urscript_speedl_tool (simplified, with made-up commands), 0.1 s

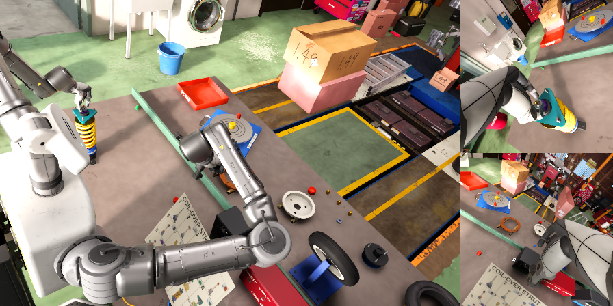R 112 895 831, -6 100 7, 79 0 62, 30, tips 14 19 122, 16 82 123, 7 47 80, -11 43 71. L -430 1063 1275, 1 100 0, -28 0 -96, 15, tips 15 -29 135, 16 -73 136, 7 -47 80, -11 -43 72. Base. Camera 2171, 15 68 72, 98 -21 0

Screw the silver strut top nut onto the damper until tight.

right: speedl(in_tool([0.000, 0.000, 0.000, 0.00, 0.00, 0.00]), a=5)
right: rq_move(180)
right: set_thumb([0.000, 0.000, 0.000])
right: set_index([0.000, 0.000, 0.000])
right: set_middle([0.000, 0.000, 0.000])
right: set_ring([0.000, 0.000, 0.000])
left: speedl(in_tool([-0.006, 0.004, -0.002, -0.01, -0.02, -1.70]), a=5)
left: rq_move(219)
left: set_thumb([0.000, 0.000, 0.000])
left: set_index([0.000, 0.000, 0.000])
left: set_middle([0.000, 0.000, 0.000])
left: set_ring([0.000, 0.000, 0.000])
set_base([0.000, 0.000, 0.00])
